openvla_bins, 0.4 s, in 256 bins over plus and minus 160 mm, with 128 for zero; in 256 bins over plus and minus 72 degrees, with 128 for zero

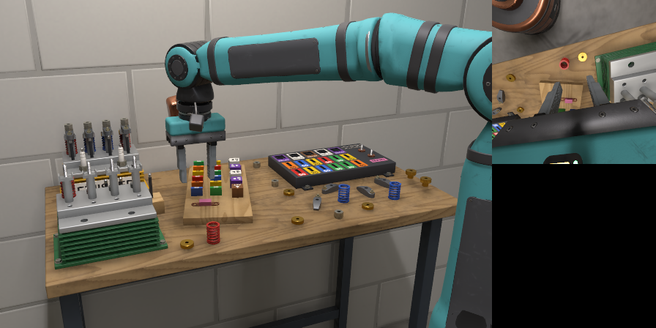R -100 21 1016, 0 94 35, -93 12 -33, 48. Base. Camera 531, 0 -94 -35

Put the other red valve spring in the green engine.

135 173 145 128 128 128 111 128 128 128
